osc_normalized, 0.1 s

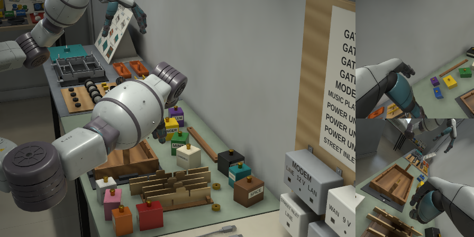R 764 -225 1030, 12 6 -99, 7 100 7, 10, tips 22 43 154, 34 73 154, 9 73 155. L 784 274 1232, 0 0 -100, -100 0 0, 119, tips 22 14 152, 34 -129 154, 9 -130 154. Base. Camera 363 -1605 1708, 29 87 -40, 95 -32 -2

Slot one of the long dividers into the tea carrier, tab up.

[-0.008, -0.008, -0.057, 0.015, 0.049, 0.011, 0.83, 0.000, 0.000, 0.000, 0.000, 0.000, 0.000, 0.000, 0.000, 0.000, 0.000, 0.000, 0.000, 0.000, 0.000, 0.000, -1.00, 0.000, 0.000, 0.000, 0.000, 0.000, 0.000, 0.000, 0.000, 0.000, 0.000, 0.000, 0.000]
